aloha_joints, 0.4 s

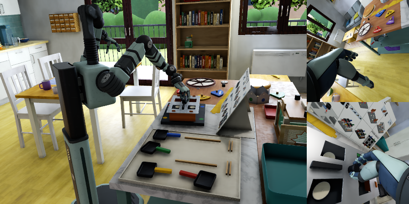R joints 131 -13 18 90 52 -33 68, 533 -194 951, 0 0 -100, 21 -98 0, 21, tips 11 22 104, 20 54 105, 5 56 105, -8 36 47. L joints 160 -7 -86 110 -78 -31 -15, 346 424 1200, 0 0 -100, -100 0 0, 81, tips 13 10 103, 18 -89 104, 3 -89 105, -11 -90 102. Torso joints 719. Base. Camera -368 -1379 1518, 46 81 -36, 86 -51 -5
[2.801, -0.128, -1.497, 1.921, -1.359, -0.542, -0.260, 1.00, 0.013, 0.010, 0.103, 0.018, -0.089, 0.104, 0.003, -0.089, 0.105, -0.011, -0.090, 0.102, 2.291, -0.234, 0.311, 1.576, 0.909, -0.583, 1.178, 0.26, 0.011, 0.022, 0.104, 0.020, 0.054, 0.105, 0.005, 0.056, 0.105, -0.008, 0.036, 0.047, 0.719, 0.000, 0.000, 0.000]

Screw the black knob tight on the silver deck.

[2.802, -0.127, -1.497, 1.921, -1.360, -0.542, -0.260, 1.00, 0.013, 0.010, 0.103, 0.018, -0.089, 0.104, 0.003, -0.089, 0.105, -0.011, -0.090, 0.102, 2.289, -0.231, 0.307, 1.573, 0.915, -0.593, 1.185, 0.07, 0.013, 0.036, 0.100, 0.019, 0.048, 0.103, 0.005, 0.049, 0.102, -0.008, 0.037, 0.047, 0.719, 0.000, 0.000, 0.000]
